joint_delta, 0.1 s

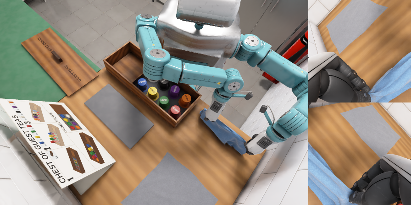R joints 123 -17 -91 81 88 -95 119, 425 157 110, -23 13 -96, 90 -34 -26, 0, tips 16 40 125, 22 50 125, 4 46 125. L joints 98 67 -66 107 88 -86 11, 515 324 111, -23 13 -97, -85 45 26, 0, tips 14 -37 125, 21 -49 125, 3 -47 126. Torso joints 173. Base. Camera 775 -49 844, -43 -8 -90, -25 97 3

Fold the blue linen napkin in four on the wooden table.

R474517487490494514490501t505540478i496472485m502487492 L489464487465480502496501t507456476i496527485m502514491 B500500500
